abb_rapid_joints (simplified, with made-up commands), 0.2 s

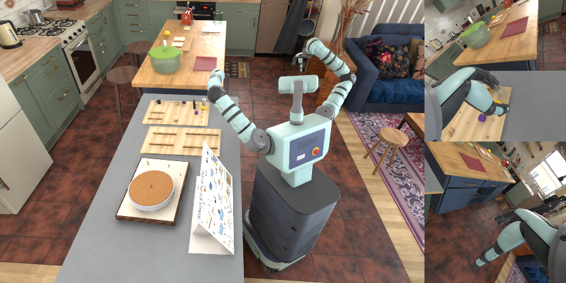R joints 117 93 -55 103 135 -126 93, 495 -333 322, 0 0 -100, 98 -20 0, 81, tips 13 -11 103, 20 89 104, 6 89 106. L joints 137 54 -123 76 120 -50 80, 703 158 164, 5 -28 -96, -97 -26 3, 46, tips 12 -10 104, 20 -69 105, 6 -69 105. Torso joints 143. Base. Camera -640 856 1089, 66 -34 -68, -45 -89 1
T_ROB_R: MoveAbsJ [117.1,92.8,-54.8,103.2,134.7,-125.8,93.4], v10, fine, tool0;
T_ROB_R: g_MoveTo 80.6;
T_ROB_R: Set_thumb [12.5,-10.6,103.2];
T_ROB_R: Set_index [20.2,89.1,104.3];
T_ROB_R: Set_middle [5.5,89.2,105.7];
T_ROB_L: MoveAbsJ [137.1,53.9,-122.6,76.2,120.4,-50.4,80.3], v10, fine, tool0;
T_ROB_L: g_MoveTo 46.3;
T_ROB_L: Set_thumb [12.4,-9.9,104.1];
T_ROB_L: Set_index [20.3,-68.6,105.1];
T_ROB_L: Set_middle [5.5,-69.0,105.4];
Set_torso [143.2];
Set_base [0.0,0.0,0.0];

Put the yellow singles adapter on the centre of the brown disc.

T_ROB_R: MoveAbsJ [117.1,92.8,-54.9,103.2,134.6,-125.7,93.3], v10, fine, tool0;
T_ROB_R: Set_thumb [12.9,-10.5,103.4];
T_ROB_R: Set_index [20.1,88.6,104.2];
T_ROB_R: Set_middle [5.5,89.6,105.3];
T_ROB_L: MoveAbsJ [136.0,53.1,-122.6,73.0,121.5,-52.5,79.3], v80, fine, tool0;
T_ROB_L: g_MoveTo 46.6;
T_ROB_L: Set_thumb [12.5,-9.6,104.1];
T_ROB_L: Set_index [20.3,-68.8,105.1];
T_ROB_L: Set_middle [5.5,-69.1,104.6];
Set_base [0.0,0.1,0.0];
